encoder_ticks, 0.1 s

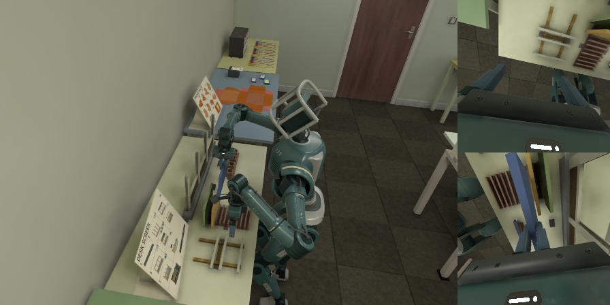R joints 96 17 -84 103 -83 96 -3, 387 -4 289, 1 1 -100, 100 0 1, 12. L joints 107 98 -78 125 106 -115 30, 269 420 353, 0 0 -100, 0 -100 0, 110. Torso joints 375. Base. Camera 198 1313 1342, 10 -81 -58, -99 -16 5
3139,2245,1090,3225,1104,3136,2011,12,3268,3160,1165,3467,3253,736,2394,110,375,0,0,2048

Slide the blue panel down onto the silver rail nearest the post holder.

3158,2330,1114,3235,1130,3172,1942,0,3268,3160,1165,3467,3253,736,2395,110,375,0,0,2048
